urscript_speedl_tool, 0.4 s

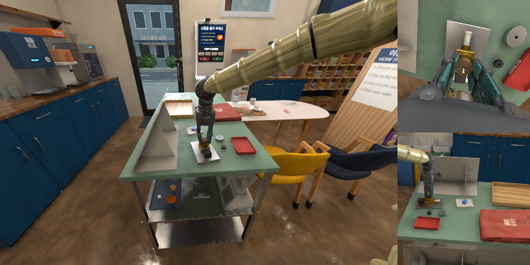R 27 355 540, 0 100 1, 99 0 15, 30. Camera 440, 0 51 86, 100 0 0

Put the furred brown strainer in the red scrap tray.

speedl(in_tool([0.001, 0.001, -0.017, 0.00, 0.00, 0.00]), a=5)
rq_move(208)
